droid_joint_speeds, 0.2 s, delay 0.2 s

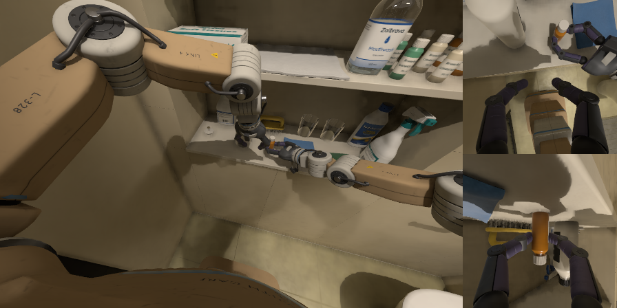R joints 76 17 -115 68 7 -11 3, 618 -32 44, 67 60 -44, -66 75 1, 20, tips 0 -18 145, 0 18 146. L joints 111 0 -111 79 -63 3 -103, 504 46 132, 36 -9 -93, -10 -99 6, 40, tips 0 29 146, 0 -28 146. Torso joints 517. Camera 99 19 525, 65 17 -74, 25 -97 0

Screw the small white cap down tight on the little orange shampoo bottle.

[0.00, 0.00, 0.00, 0.00, 0.00, 0.00, 0.00, 0.96, 0.000, 0.000, 0.000, 0.000, 0.000, 0.000, 0.00, -0.01, 0.00, -0.03, -0.02, 0.03, -0.01, 0.69, 0.000, 0.000, 0.000, 0.000, 0.000, 0.000, 0.000]
